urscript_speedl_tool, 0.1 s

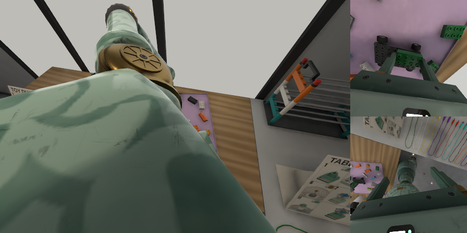R 373 165 -95, 0 100 0, 29 0 -96, 110. L -42 621 547, 1 100 0, -2 0 100, 62. Base. Head 73 55. Camera 687, 0 82 57, 100 0 0

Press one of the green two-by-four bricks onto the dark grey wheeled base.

speedl(in_tool([0.000, 0.000, 0.000, 0.00, 0.00, 0.00]), a=5) # right
rq_move(0) # right
speedl(in_tool([-0.005, -0.001, 0.015, 0.00, 0.00, 0.00]), a=5) # left
rq_move(134) # left
set_base([0.000, 0.000, 0.00])
set_head([0.00, 0.00])
